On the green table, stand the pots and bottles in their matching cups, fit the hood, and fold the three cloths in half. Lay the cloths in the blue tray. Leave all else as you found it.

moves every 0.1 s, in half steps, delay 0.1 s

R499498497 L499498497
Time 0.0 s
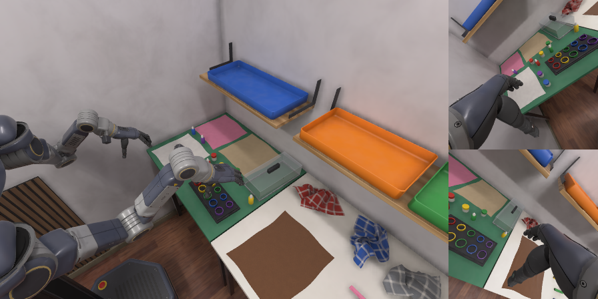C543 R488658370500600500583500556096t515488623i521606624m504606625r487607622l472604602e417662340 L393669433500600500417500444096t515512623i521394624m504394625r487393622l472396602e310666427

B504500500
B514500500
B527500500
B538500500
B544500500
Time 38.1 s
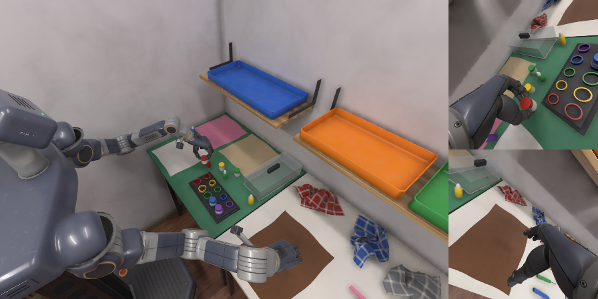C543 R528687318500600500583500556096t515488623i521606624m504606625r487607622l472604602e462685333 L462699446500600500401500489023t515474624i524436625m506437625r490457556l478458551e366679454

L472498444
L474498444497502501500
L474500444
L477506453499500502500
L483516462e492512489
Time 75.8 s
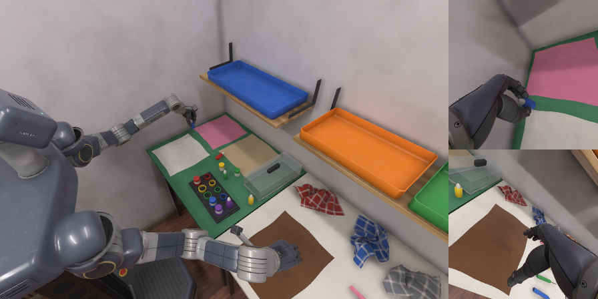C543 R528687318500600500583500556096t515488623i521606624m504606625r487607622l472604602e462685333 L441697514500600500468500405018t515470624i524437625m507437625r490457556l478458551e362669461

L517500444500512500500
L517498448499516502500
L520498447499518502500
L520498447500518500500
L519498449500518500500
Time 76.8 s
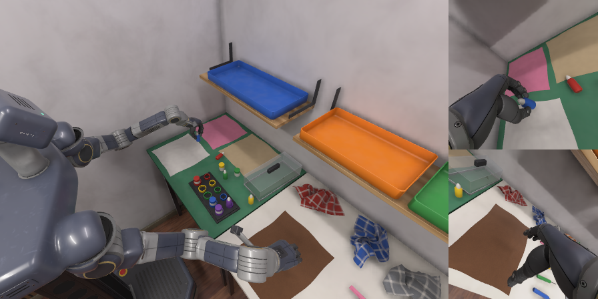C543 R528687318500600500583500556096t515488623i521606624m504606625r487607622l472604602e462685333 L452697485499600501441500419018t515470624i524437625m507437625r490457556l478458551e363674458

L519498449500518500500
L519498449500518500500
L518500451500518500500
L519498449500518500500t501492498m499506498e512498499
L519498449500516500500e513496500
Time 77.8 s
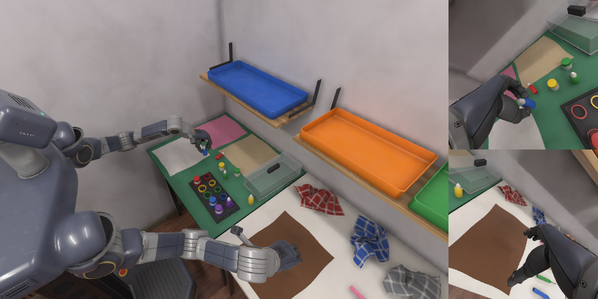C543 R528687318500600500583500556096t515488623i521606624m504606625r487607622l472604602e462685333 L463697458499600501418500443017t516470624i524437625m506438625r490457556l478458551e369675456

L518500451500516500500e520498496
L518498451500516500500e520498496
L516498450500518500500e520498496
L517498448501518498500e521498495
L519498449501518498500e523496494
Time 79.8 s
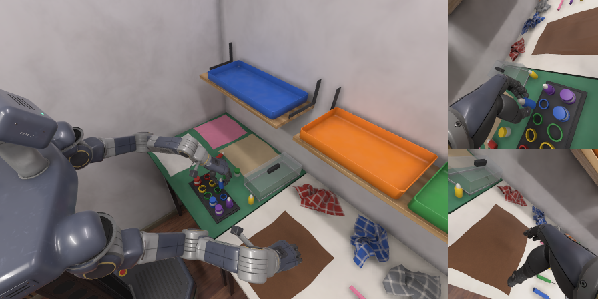C543 R528687317500600500583500556096t515488623i521606624m504606625r487607622l472604602e462685333 L484698405500600503400500504017t515470624i524437625m506438625r490457556l478458551e395670447

L504524484500504500500t500491498m500506497l500500499
L499528493500502500500
L497528496m500507497
L497524501t500490498
L497520501
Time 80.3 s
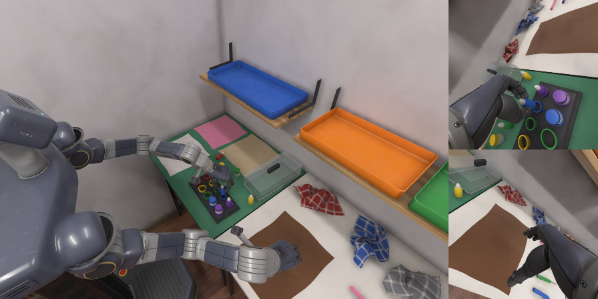C543 R528687317500600500583500556096t515488623i521606624m504606625r487607622l472604602e462685333 L485705402500600503400500507017t515470625i524437625m506438625r490457556l478458551e395673445

L497514501t500489497i499504499
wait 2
L498498499
Lt500489497
L498500499
L497506501
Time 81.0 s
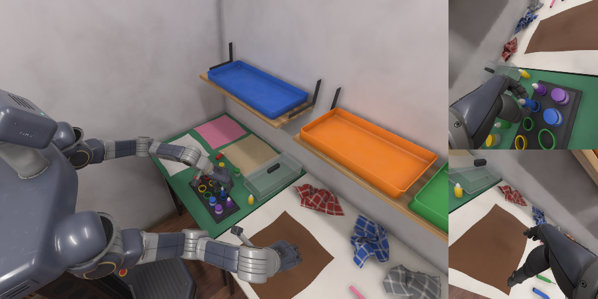C543 R528687317500600500583500556096t515488623i521606624m504606625r487607622l472604602e462685333 L485708402500600503400500507017t515470625i523437625m506438625r490457556l478458551e394674444

L497510501
L497508501
hold
L498500499
hold
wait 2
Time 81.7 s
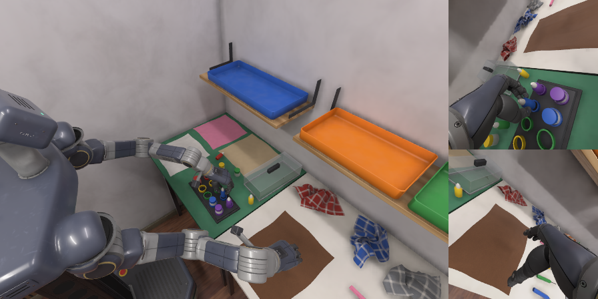C543 R528687317500600500583500556096t515488623i521606624m504606625r487607622l472604602e462685333 L485709402500600503400500507017t515470625i523437625m506438625r490457556l478458551e394675444

hold
hold
L496498503
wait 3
L496500498
L495502497
L495506497
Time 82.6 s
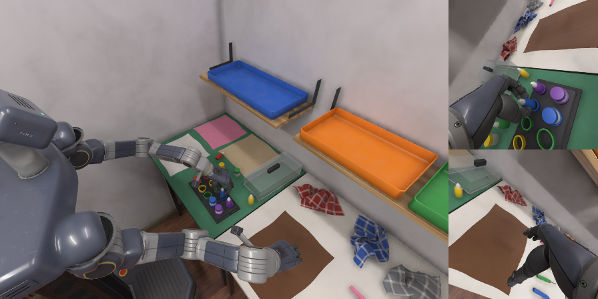C543 R528687317500600500583500556096t515488623i521606624m504606625r487607622l472604602e462685333 L485710402500600503400500507017t515470625i523437625m506438625r490457556l478458551e394675444

L496508498
L498510499
L500510500
L497508501
L497508501e498498504
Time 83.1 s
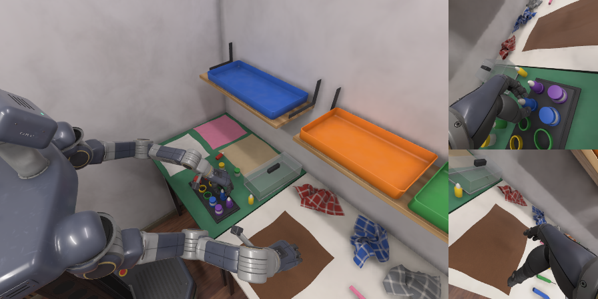C543 R528687317500600500583500556096t515488623i521606624m504606625r487607622l472604602e462685333 L485712402500600503400500507017t515470625i523437625m506438625r490457556l478458551e393677443

L497506501
L498504499
L498502499
hold
hold
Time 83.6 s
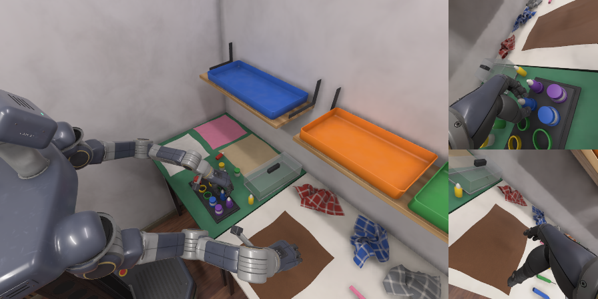C543 R528687317500600500583500556096t515488623i521606624m504606625r487607622l472604602e462685333 L485714402500600503400500507017t515470625i523437625m506438625r490457556l478458551e393677443

Lt500494499i500502500m500504499
Lt501500500i500501500m500501500
Lt500502500i500499500m500499500
Lt500503500i500497500m500497500
Lt500503500i500495500m500496500
Lt500506500i500493500m500493500r500501502l500501501
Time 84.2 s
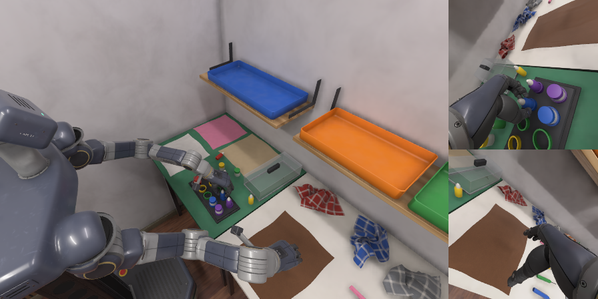C543 R528687317500600500583500556096t515488623i521606624m504606625r487607622l472604602e462685333 L485714402500600503400500507021t515472625i524436625m506437625r490457556l478458551e393677443

Li500496500r500500504l501502505
Li500498500r500501504l501501504
Lt500501499l501502504
Lr500503504l500501504
Lr500502505
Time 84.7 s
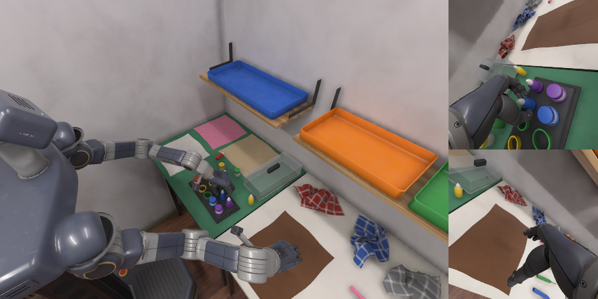C543 R528687317500600500583500556096t515488623i521606624m504606625r487607622l472604602e462685333 L485714402500600503400500507033t515478625i524430625m506430625r490458560l479461555e392677443

Ll500499503
Ll501500502
Lr500500501
hold
L497496501
L497492501
L498486499
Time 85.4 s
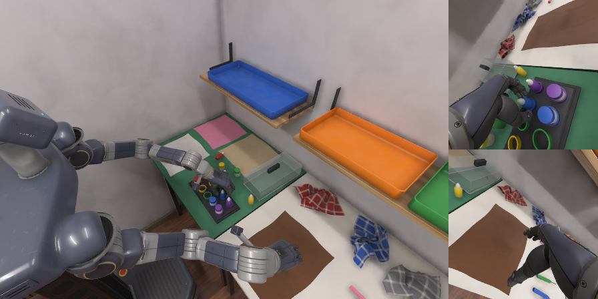C543 R528687317500600500583500556096t515488623i521606624m504606625r487607622l472604602e462685333 L485714402500600503400500507033t515478624i524430625m506430625r490460566l479461560e392677443

L498478499
L498470499
L497464501
L497458501
L498458499
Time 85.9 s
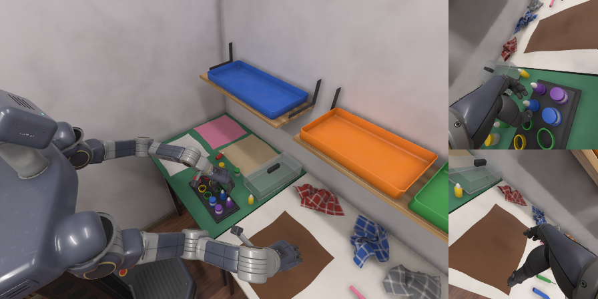C543 R528687317500600500583500556096t515488623i521606624m504606625r487607622l472604602e462685333 L485707402500600503400500507033t515478624i524430625m506430625r490460566l479461560e394674444

L498462499
L498468499
L498476499
L497482501e506486505
L497490501
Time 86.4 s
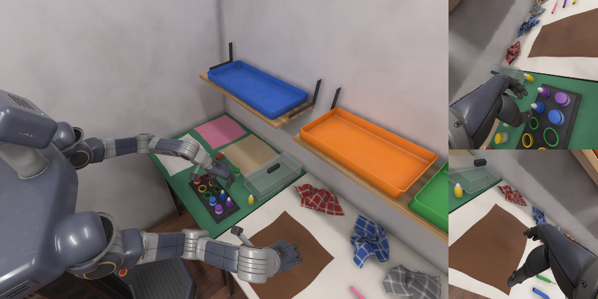C543 R528687317500600500583500556096t515488623i521606624m504606625r487607622l472604602e462685333 L485698402500600503400500507033t515478624i524430625m506430625r490460566l479461560e397670445

L497496501
hold
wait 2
L496498504
L490496520500498500500
L482494540499494502500
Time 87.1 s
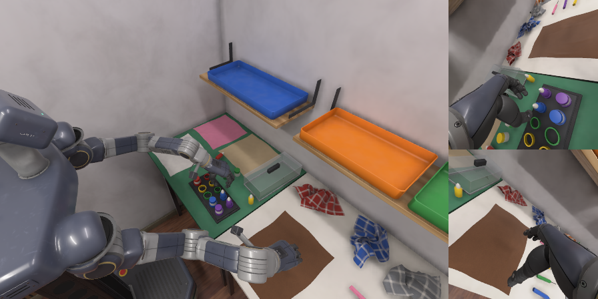C543 R528687317500600500583500556096t515488623i521606624m504606625r487607622l472604602e462685333 L485697403500600503400500507033t515478624i524430625m506430625r490460566l479461560e397669446

L472492560497492501500
L461488577497492501500
L451486589497490501500e439504532
L440484597497488501500e430502532
L429482601496486503500
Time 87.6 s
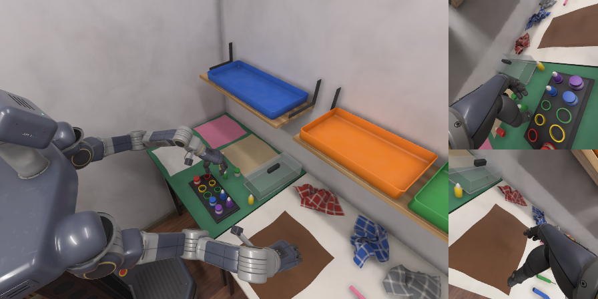C543 R528687317500600500583500556096t515488623i521606624m504606625r487607622l472604602e462685333 L476694420499600501400499500033t515478624i524430625m506430625r490460566l479461560e385671453

L421480599497486501500
L414480596499486502500e416508516
L410478589500486500500e414504511
L409480578500488500500e418506503
L411482565500488500500e424508495
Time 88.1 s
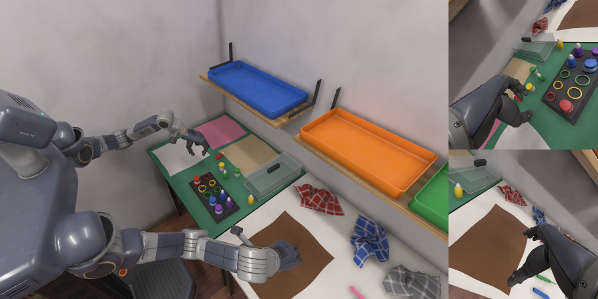C543 R528687318500600500583500556096t515488623i521606624m504606625r487607622l472604602e462685333 L455689447499600499401499486033t515478624i524430625m506430625r490460566l479461560e361674458

L418484555500490500500e432506493
L429486543502492501500e444504492
L442488531502494501500e455504491
L456490520502494501500e469502491
L474494512500496500500e480500495
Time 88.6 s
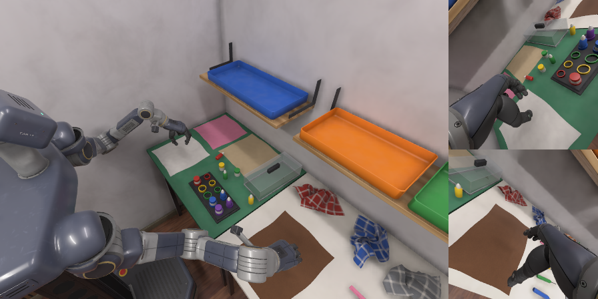C543 R528687318500600500583500556096t515488623i521606624m504606625r487607622l472604602e462685333 L434685462500600500403500478033t515478624i524430625m506430625r490460566l479461560e343676455

L489498504
hold
hold
L498498499
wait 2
Rr500497501
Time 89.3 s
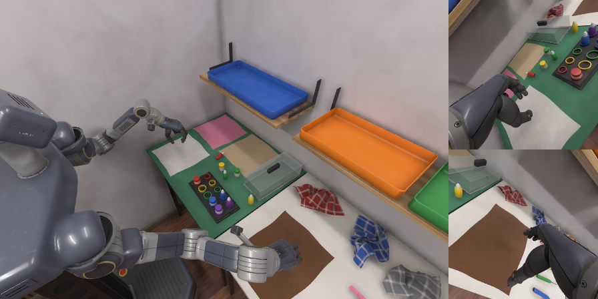C543 R528687318500600500583500556096t515488623i521606624m504606625r487607622l472604602e462685333 L430684463500600500403500476033t515478624i524430625m506430625r490460566l479461560e340676454

Ri501500500m501500500r500476499l501488505
Ri502500500m502500500r501442481l505457504
Ri502500500r502441455l507438480
Rr503465451l505452456
Rl502480459
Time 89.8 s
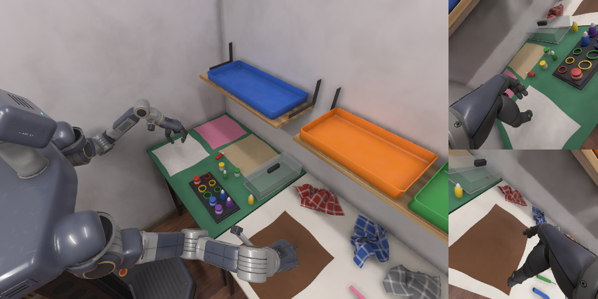C543 R528687318500600500583500556096t515488623i523605624m506606625r489542589l478546594e462685333 L430684463500600500403500476033t515478624i524430625m506430625r490460566l479461560e340676454

Rl500499478
Rl500501493
Rt500505501i500491501m500494500r500501496l501501496
R496500503t500512501i500485501m500488500
R496500509t500512501i501487500m500488500
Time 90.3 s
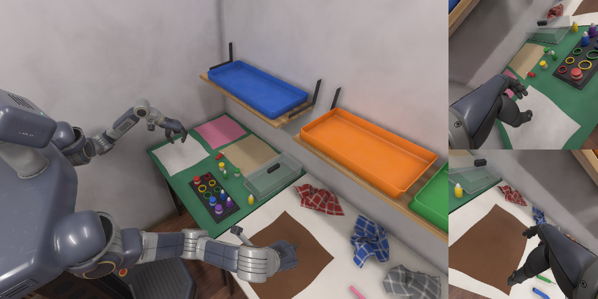C543 R528687318500600500583500556095t515491624i523599625m506602625r490540568l479539560e462685333 L430684463500600500403500476033t515478624i524430625m506430625r490460566l479461560e340676454

R494500517t500513500i501489500m500488500r500500499
R491500522t500512500i500488500m500488500
R487500529500498500500t500512500i500494500m500488500
R486502538t500505500i500495500m501494500
R485502544t500504500i500497500m501495500
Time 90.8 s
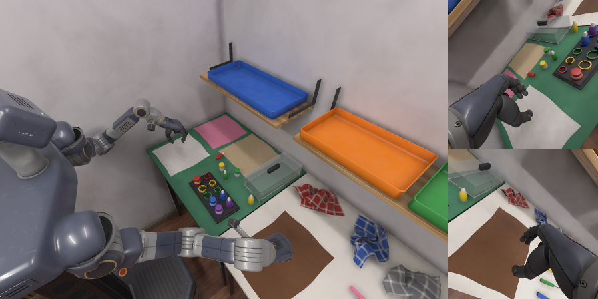C543 R526687324500600500582500557056t515511624i524582625m506582625r490540566l479539559e459686335 L430684463500600500403500476033t515478624i524430625m506430625r490460566l479461560e340676454

R484502550500498500500t500503500i500497500m500496500e474508525
R481504555t500501500i500499500m500499500
R479504559502498501500t500511499i499494499m500495499r500500498l500500499
R478504561501496498500t500501500i500499500m500499500r500500499l500500501
R478504561t500499500l500500501 L499498497
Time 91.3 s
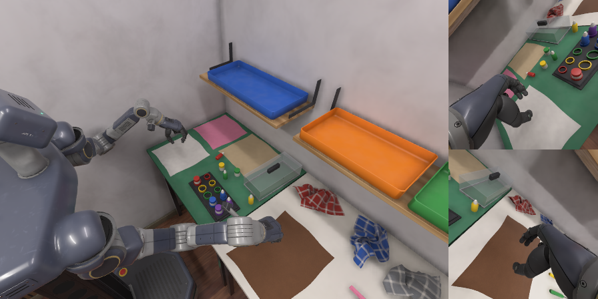C543 R521688340500600500581500558043t515518624i523576625m506577625r490540565l479539559e451689340 L430684464500600500403500476033t515478624i524430625m506430625r490460566l479461560e340676454

R479504559500498500500t500497500r500500501
R479502559502498501500t500499500m500501500
R478504561502496501500
R479504559
R479504559500498500500
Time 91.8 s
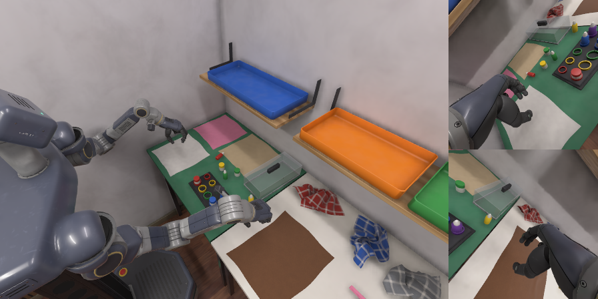C543 R515690357500600500580500560047t515516624i524578625m506578625r490540566l479539560e443692344 L430684463500600500403500476033t515478624i524430625m506430625r490460566l479461560e340676454

R479504559500498500500e478500518
R481504560500498500500e478498518
R481502560500498500500
R479502559500496500500
R479504559
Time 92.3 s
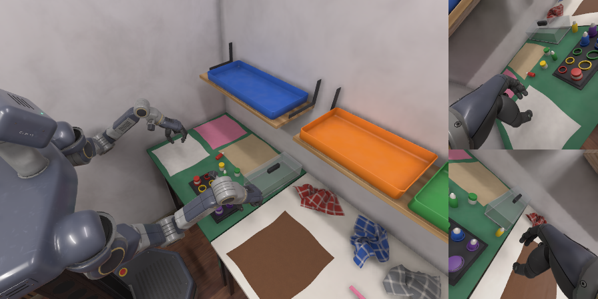C543 R510691374500600499579500562047t515516624i524578625m506578625r490540566l479539560e437692348 L430684463500600500403500476033t515478624i524430625m506430625r490460566l479461560e340676454

R481504560503498499500
R479504559503498499500
R479504559500498500500
R479502559500496500500
R479502559
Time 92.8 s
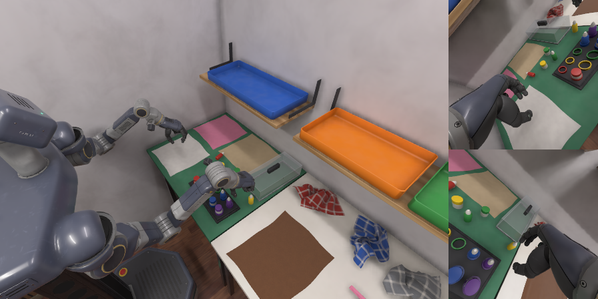C543 R504692392500600500577500564047t515516624i524578625m506578625r490540566l479539560e433691351 L430684463500600500403500476033t515478624i524430625m506430625r490460566l479461560e340676454

R479504559
R481504560500498500500
R479504559500496500500e487486521
R479504559
R478506558
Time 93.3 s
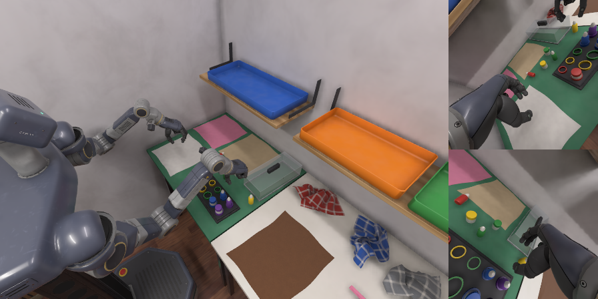C543 R499694409500600500575500566047t515516624i524578625m506578625r490540566l479539560e430688355 L430684464500600500403500476033t515478624i524430625m506430625r490460566l479461560e340676454

R478506556501498498500
R478506556503496499500
R478510558
R478510556500498500500
R478510552
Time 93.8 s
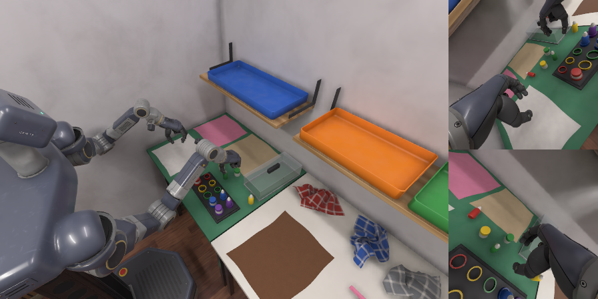C543 R493696426500600500574500567047t515516624i524578625m506578625r490540566l479539560e428685359 L430684463500600500403500476033t515478624i524430625m506430625r490460566l479461560e340676454

R478508549
R480510544502498501500
R482508540
R482508536501498498500
R483508534
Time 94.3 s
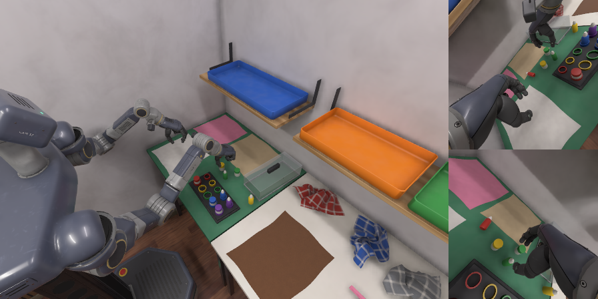C543 R488699439500600500573500568047t515516624i524578625m506578625r490540566l479539560e427681364 L430684464500600500403500476033t515478624i524430625m506430625r490460566l479461560e340676454

R487506531
R489506526
R489504521502498501500
R489504517
R493502514
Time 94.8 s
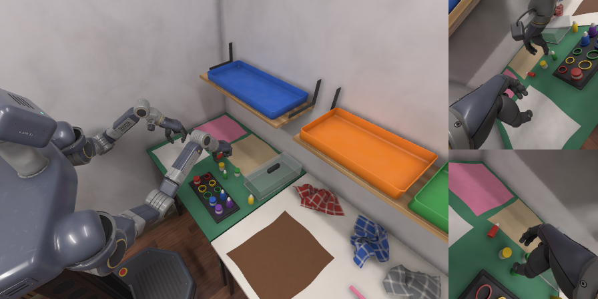C543 R484701447500600500572500569047t515516624i524578625m506578625r490540566l479539560e427678366 L430684464500600500403500476033t515478624i524430625m506430625r490460566l479461560e340676454

R495500511
R497500505
R496500503
hold
hold
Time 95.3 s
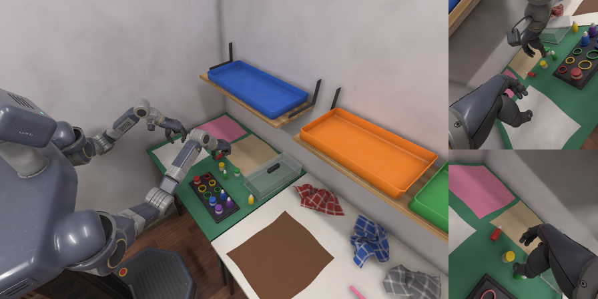C543 R483702450500600500572500569047t515516624i524578625m506578625r490540566l479539560e427676367 L430684464500600500403500476033t515478624i524430625m506430625r490460566l479461560e340676454

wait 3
R502500496
hold
R500498496
hold
hold
Le506508496
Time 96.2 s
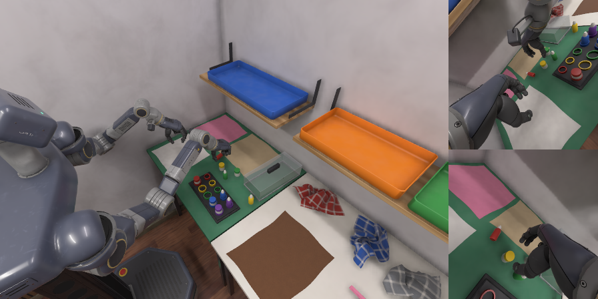C543 R483702450500600500572500569047t515516624i524578625m506578625r490540566l479539560e427676367 L430684464500600500403500476033t515478624i524430625m506430625r490460566l479461560e340676454

Le523530485
Le540546473
Le547546468
Le548542466
Le547536468
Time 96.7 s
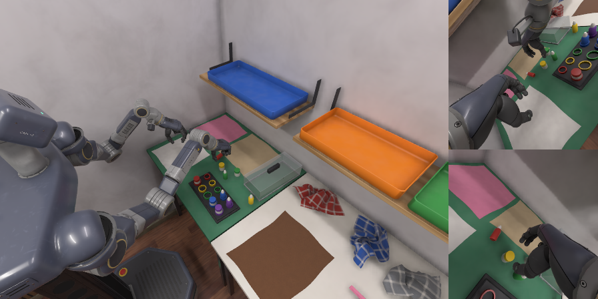C543 R483702450500600500572500569047t515516624i524578625m506578625r490540566l479539560e427676367 L430684464500600499403500476033t515478624i524430625m506430625r490460566l479461560e348684449

Le547532468
Le547526468
Le545522469
hold
Le513504493
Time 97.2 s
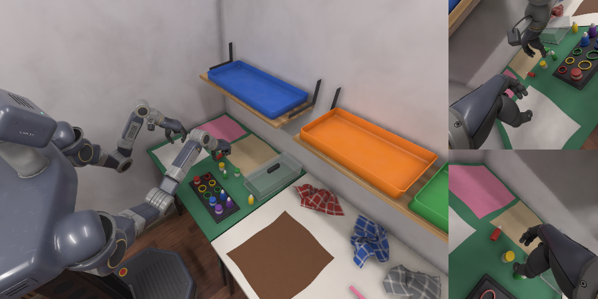C543 R483702450500600500572500569047t515516624i524578625m506578625r490540566l479539560e427676367 L430685463500600499403500476033t515478624i524430625m506430625r490460566l479461560e360692440

hold
hold
hold
R499502497
R499506497
R499512497
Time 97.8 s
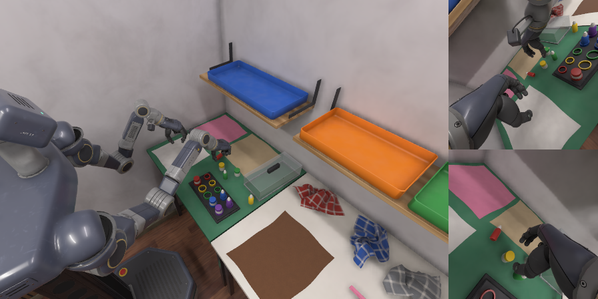C543 R483702450500600500572500569047t515516624i524578625m506578625r490540566l479539560e427676367 L430685464500600500403500476033t515478624i524430625m506430625r490460566l479461560e362693439

R499516497
R501520498
R501522498
R501522498
R499524497
